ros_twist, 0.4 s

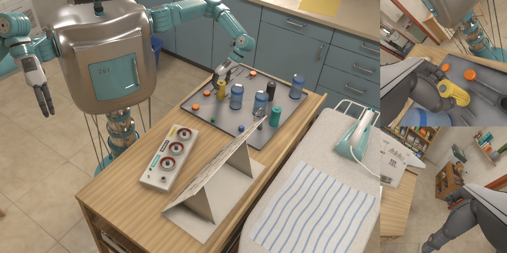R 442 -273 443, 0 0 -100, 100 0 0, 96, tips 15 -12 123, 21 106 124, 4 106 125. L 228 459 88, 0 0 -100, -13 99 0, 34, tips 16 -22 124, 24 -71 125, 6 -71 125. Base. Camera 1342 -221 1142, -63 29 -72, 43 90 0

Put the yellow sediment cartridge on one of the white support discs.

right_twist: {linear: {x: 0.000, y: 0.000, z: 0.000}, angular: {x: 0.00, y: 0.00, z: 0.00}}
right_gripper: {position: 0.096}
right_thumb: {thumb_x: 0.000, thumb_y: 0.000, thumb_z: 0.000}
right_index: {index_x: 0.000, index_y: 0.000, index_z: 0.000}
right_middle: {middle_x: 0.000, middle_y: 0.000, middle_z: 0.000}
left_twist: {linear: {x: 0.080, y: -0.124, z: 0.048}, angular: {x: 0.00, y: 0.00, z: -0.04}}
left_gripper: {position: 0.019}
left_thumb: {thumb_x: -0.002, thumb_y: -0.004, thumb_z: 0.001}
left_index: {index_x: 0.000, index_y: 0.002, index_z: 0.001}
left_middle: {middle_x: 0.000, middle_y: 0.002, middle_z: 0.001}
cmd_vel: {linear: {x: 0.000, y: 0.000}, angular: {z: 0.000}}
